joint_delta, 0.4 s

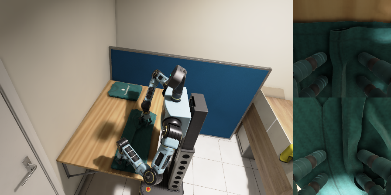R joints 67 71 -120 135 47 -61 112, 237 -232 25, -4 3 -100, 81 -59 -5, 40, tips 19 -28 131, 19 28 131, -19 28 131, -19 -29 131. L joints 17 41 -45 111 -138 94 41, 365 189 23, -5 1 -100, 99 -11 -5, 40, tips 19 29 131, 19 -28 131, -19 -28 131, -19 28 131. Torso joints 752. Base. Camera 233 927 1259, 1 -78 -62, -99 -8 8

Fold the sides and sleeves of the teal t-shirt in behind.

R488492497512480493524499t500500500i500500500m500501500r500500500 L482516501527498497513501t500501500i500499500m500500500r500500500 B500500500
